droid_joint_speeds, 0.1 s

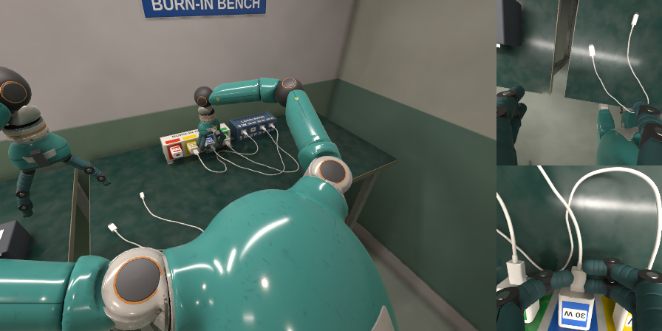R joints 142 58 -105 82 -68 82 138, 599 -165 48, 1 -7 -100, 0 100 -7, 9, tips 0 -15 129, 12 11 130, -12 12 130. L joints 141 97 -67 113 -56 115 -33, 390 301 225, -1 0 -100, 0 -100 0, 126, tips 0 75 145, 12 -74 147, -12 -74 147. Torso joints 297. Base. Camera -142 193 600, 63 -47 -62, -58 -81 2

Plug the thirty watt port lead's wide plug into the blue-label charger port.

[-0.04, -0.06, 0.00, -0.09, 0.00, 0.00, -0.04, 1.00, 0.000, 0.000, 0.000, 0.000, 0.000, 0.000, 0.000, -0.012, -0.010, -0.01, -0.01, -0.01, -0.01, -0.01, 0.00, -0.01, 0.00, 0.000, 0.000, 0.000, 0.000, 0.000, 0.000, 0.000, 0.000, 0.000, 0.000, -0.004, -0.001, 0.00]
